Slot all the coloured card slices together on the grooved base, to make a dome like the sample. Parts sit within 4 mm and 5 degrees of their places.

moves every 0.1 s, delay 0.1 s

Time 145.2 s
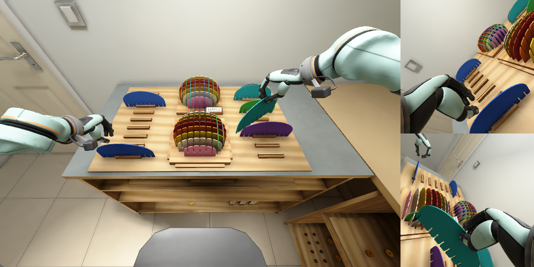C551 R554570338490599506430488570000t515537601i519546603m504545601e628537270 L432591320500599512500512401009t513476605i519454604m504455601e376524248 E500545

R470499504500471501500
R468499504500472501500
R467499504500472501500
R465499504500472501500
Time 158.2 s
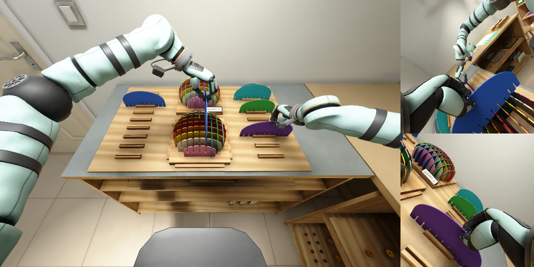C552 R577604345499599512500488599000t515537601i519546603m505546603e631548265 L509573344514599491402515512000t515463601i519454604m505455601e427544305 E500545

L499505499
L499509499
L499513499
L499517499
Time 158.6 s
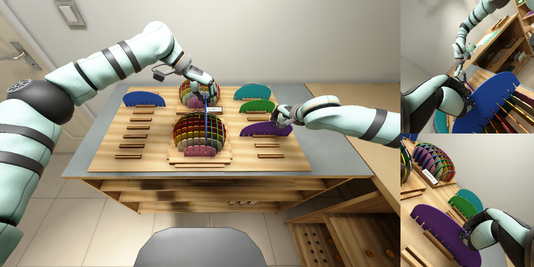C552 R577604345499599512500488599000t515537601i519546603m505546603e631548265 L509577344515598491402516512000t515463601i519454604m505455601e427546305 E500545

L499523498
L499527498
L498527499
L498523499
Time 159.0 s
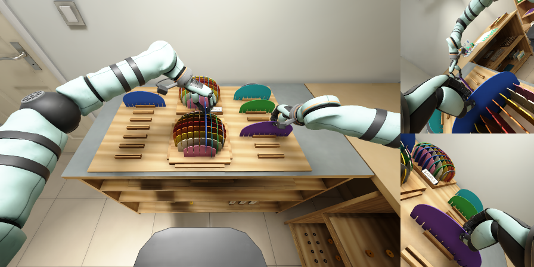C552 R577604345499599512499488599000t515537601i519546603m505546603e631548265 L509588344515599491402516512000t515463601i519454604m505455601e427553304 E500545

L499516498
L499508498
L499502499
hold
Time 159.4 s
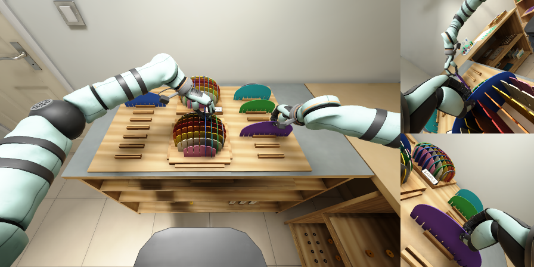C552 R577604345499599512500488599000t515537601i519546603m505546603e631548265 L509595344515598491402516512000t515463601i519454604m505455601e427558304 E500545

hold
Lt498503500i500496500m500495501
Lt498505500m501496500
Lt498506500i499496500m501496500
Lt499503500i500496500m501495500
